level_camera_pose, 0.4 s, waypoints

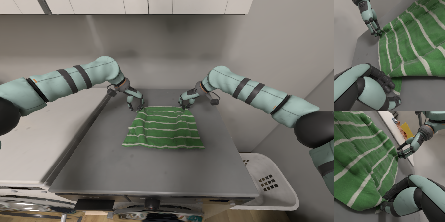R 93 356 429, 0 98 18, -98 -3 18, 0, tips 13 34 104, 18 47 106, 3 48 105. L -153 348 412, -19 98 -9, -89 -21 -40, 18, tips 13 -24 104, 18 -54 105, 3 -55 106. Base. Head 0 24. Camera 467, 0 67 75, 100 0 0
R523589357500598518402497518000t500500500i500500500m500500500 L462587353481598491411479460018t500500500i500500500m500500500 B500500500 E500500

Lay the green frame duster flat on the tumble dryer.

Rt501507498i499494498m500497499 L462588353481598491411479460018 E501500
